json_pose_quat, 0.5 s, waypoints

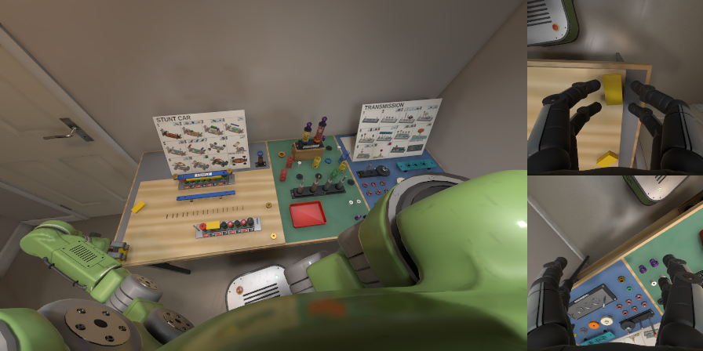R 112 -565 178, 0 0 -100, 68 73 0, 126, tips 18 -74 147, 18 74 147, -18 74 147, -18 -74 147. L 379 498 49, 0 0 -100, 16 99 0, 40, tips 19 28 146, 18 -28 147, -18 -28 147, -18 28 147. Base. Camera 99 -21 792, 52 -16 -84, -29 -96 0
{"right": {"position": [0.112, -0.565, 0.178], "rotation": [0.000, 0.367, 0.930, -0.001], "gripper": 0.126, "thumb": [0.018, -0.074, 0.147], "index": [0.018, 0.074, 0.147], "middle": [-0.018, 0.074, 0.147], "ring": [-0.018, -0.074, 0.147]}, "left": {"position": [0.379, 0.498, 0.049], "rotation": [0.002, -0.082, -0.997, 0.001], "gripper": 0.040, "thumb": [0.019, 0.028, 0.146], "index": [0.018, -0.028, 0.147], "middle": [-0.018, -0.028, 0.147], "ring": [-0.018, 0.028, 0.147]}, "base": [0.000, 0.000, 0.000]}

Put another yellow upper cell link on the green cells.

{"left": {"position": [0.380, 0.496, 0.042], "rotation": [-0.001, -0.042, -0.999, 0.001], "thumb": [0.019, 0.028, 0.147]}}
